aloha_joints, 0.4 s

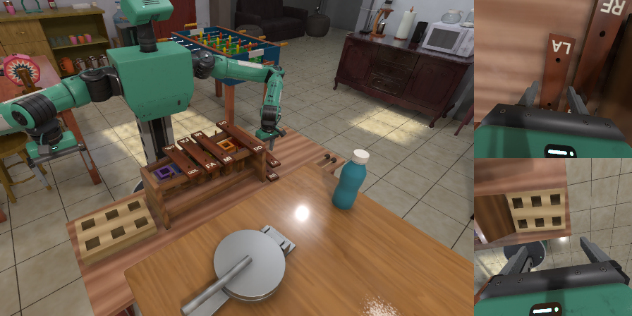R joints 79 74 -59 112 -85 110 -147, 488 -431 280, 0 0 -100, 9 -100 0, 110. L joints 52 70 -66 118 74 -85 43, 469 372 40, 0 0 -100, -4 -100 0, 59. Torso joints 552. Base. Camera 1243 -332 800, -65 44 -62, 55 83 2
[0.910, 1.230, -1.146, 2.057, 1.288, -1.484, 0.753, 0.54, 1.384, 1.284, -1.026, 1.947, -1.482, 1.923, -2.565, 1.00, 0.552, 0.000, 0.000, 0.000]

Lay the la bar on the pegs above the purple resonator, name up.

[0.873, 1.214, -1.164, 2.030, 1.251, -1.444, 0.750, 0.54, 1.384, 1.284, -1.025, 1.947, -1.482, 1.923, -2.565, 1.00, 0.552, 0.000, 0.000, 0.000]
